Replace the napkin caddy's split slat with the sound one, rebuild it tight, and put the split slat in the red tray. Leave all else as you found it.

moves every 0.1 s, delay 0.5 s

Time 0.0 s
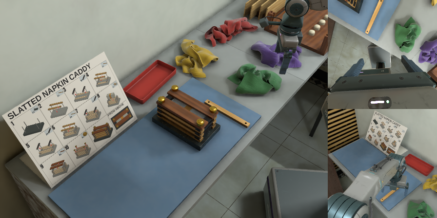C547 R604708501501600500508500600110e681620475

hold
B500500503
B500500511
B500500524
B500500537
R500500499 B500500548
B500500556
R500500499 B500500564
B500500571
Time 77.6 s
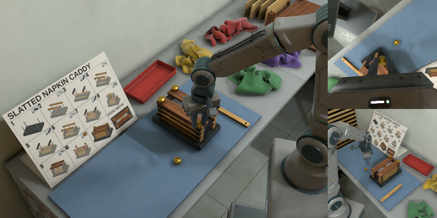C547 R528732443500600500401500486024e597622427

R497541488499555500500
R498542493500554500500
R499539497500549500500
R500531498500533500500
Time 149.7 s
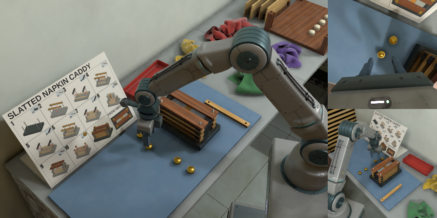C547 R489752455500600500531500595054e559641436

R538487532500510500500
R539492532500509500500
R539496532500509499500
R536500531500509499500
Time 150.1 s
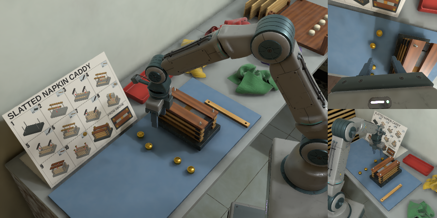C547 R498738462499600500542500591054e569635435

R528507524500507500500
R519512515500505500500
R510513507
R503509503
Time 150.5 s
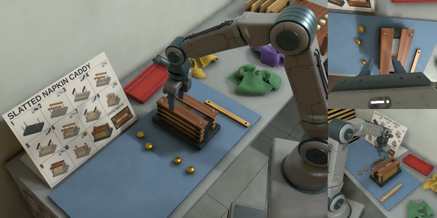C547 R514732475499600500554500584054e580629436

R501505500
hold
hold
hold
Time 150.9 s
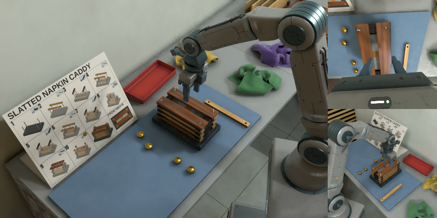C547 R526734485499600500562501578054e584628438

R499508500500501500500
R499516500
R500518500
R501514500
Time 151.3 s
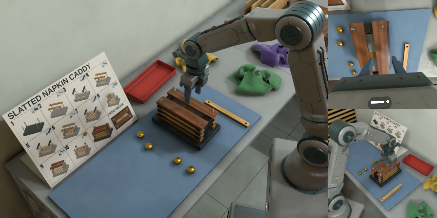C547 R527737485500600500563500578054e583629439

R501507499
hold
hold
hold
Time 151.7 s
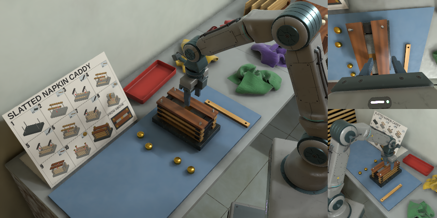C547 R527742485500600500564500577054e581630441

R500500501500500500460
R500500501500500500460
R500500500500500500460
R500500500500500500490
R500494500500500500490
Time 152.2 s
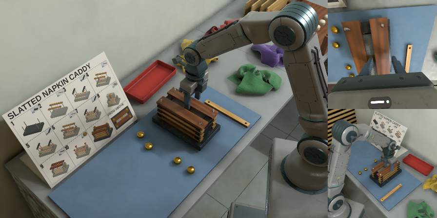C547 R527743485500600500563500577054e580630441

R500485500500500500490
R500472499
R499461499
R491463490
R479479474
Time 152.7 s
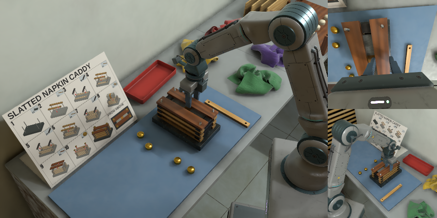C547 R527743485500600500563500577039e580630441

R468494462
R465501459500501500500
R465503459
R466505459e484506495
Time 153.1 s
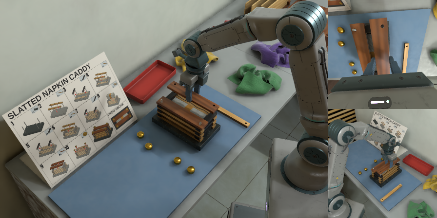C547 R527733485500600500564500577039e585628438

R466509459
R467512460
R468516461500501500500
R469520462
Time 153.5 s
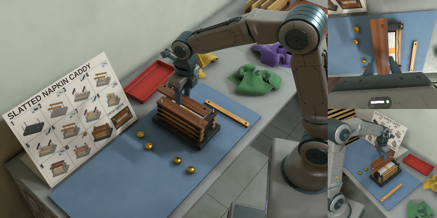C547 R514728470500600500564500577039e581628432

R471527465
R474533469499500501500
R478539474
R483544480500501501500
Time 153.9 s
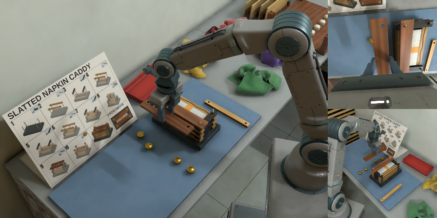C547 R501731455500600500564500577039e574631431

R488546486500501500500
R494544491
R498536497
R500526499
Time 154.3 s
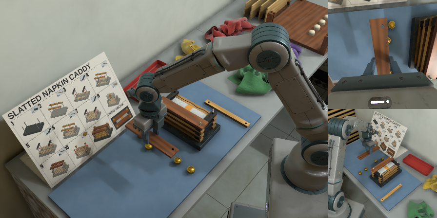C547 R487744439500600500565500576039e559640427

R500515500
hold
R500501500
hold
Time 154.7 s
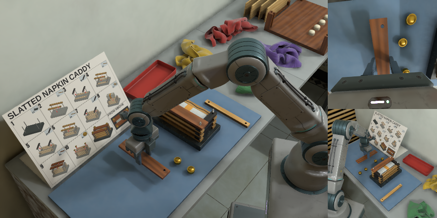C547 R483763433501600500566499575039e549649426

hold
R500501500500500500515
hold
hold
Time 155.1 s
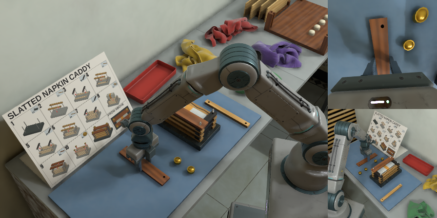C547 R483768433500600500566500576039e547651426

hold
R501493500
R500480500
R502465503
R506454507
R512451514
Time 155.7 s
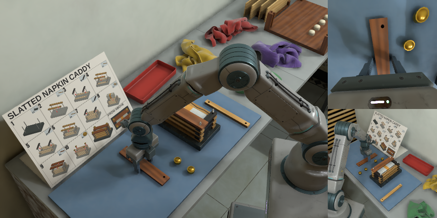C547 R483769433500600500566500576054e547651426

R518453521500499500500
R524460529
R529468535500499500500
R532476539
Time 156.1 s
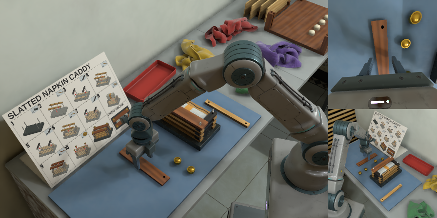C547 R483761434500600500566500576054e550647426

R535483541500499499500
R536490542
R536495543
R533499540501499500500
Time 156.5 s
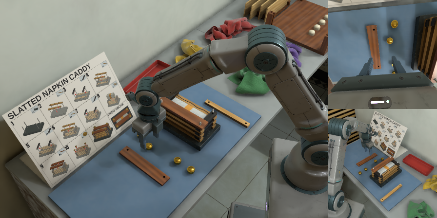C547 R490742442500600500565500576054e563637428

R527502533
R519506522
R509508510
R502507502
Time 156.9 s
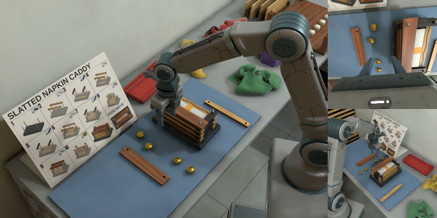C547 R505734459500600500564500577054e575630432

R499504499
hold
hold
R500500500
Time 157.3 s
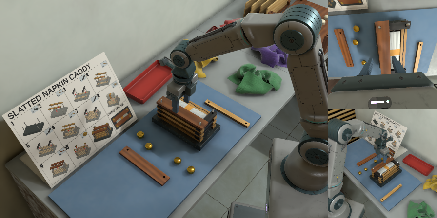C547 R517735473500600500563500577054e581629436

hold
hold
R500508501
R499516502
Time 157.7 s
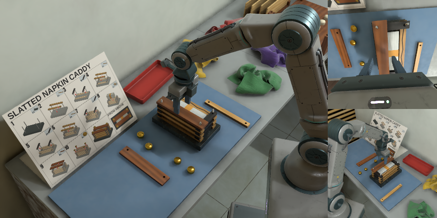C547 R517736473500600500563500577054e580629436

R499518502
R500514500
R501508499
hold
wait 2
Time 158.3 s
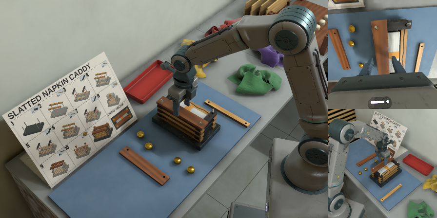C547 R517741473500600500563500577054e578630437

R500499500500500500460
R500499500500500500460
R500500501500500500460
R500500501500500500490
R500494500500500500490
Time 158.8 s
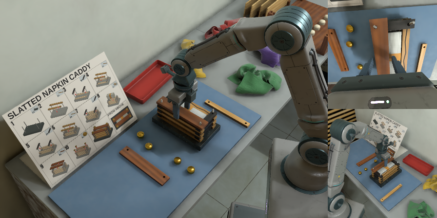C547 R517744473500600500563500577054e577631438

R500483500500500500490
R499470499
R499458498
R491461489
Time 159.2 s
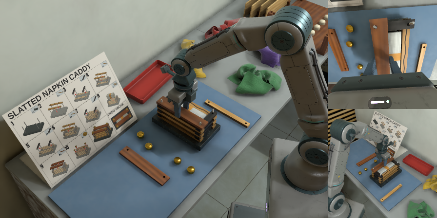C547 R517744473500600500563500577039e577631438

R478475473
R466491461
R463499456499501500500
R464503456
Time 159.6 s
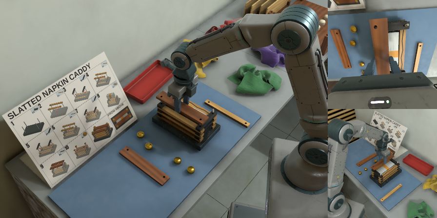C547 R517732473500600500563500577039e582628435

R464506457
R464510458
R465513458
R466516459500501500500
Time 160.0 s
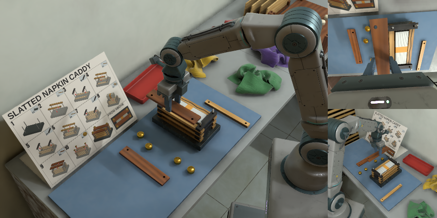C547 R505726459500600500564500577039e578629431

R467521460e471519492
R470528464
R473534468
R477540472499501501500
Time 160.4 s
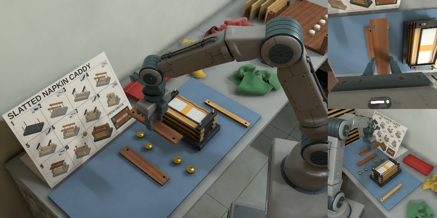C547 R491729443500600500564500577039e570632428

R481546477
R487548485
R492547491
R497540496
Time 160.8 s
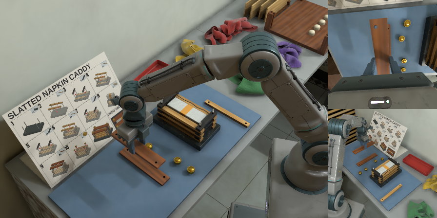C547 R478739428501600500565499576039e557641424

R499529499
R500516500
R501506500
R501502500
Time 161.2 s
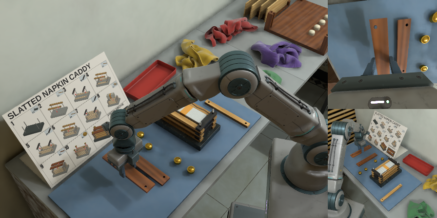C547 R470758419500600500565500576039e545652420

hold
hold
R501502500500500500527
hold
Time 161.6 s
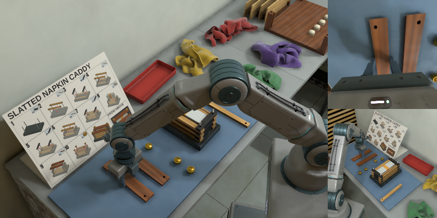C547 R469768418500600500565500576039e540658420

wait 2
R500492500
R500480501
R503466504
R509455510
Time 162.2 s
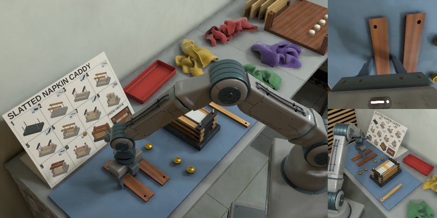C547 R470769418500600500566500576066e540658420

R516453519
R522456527
R527464534500499500500
R531471538
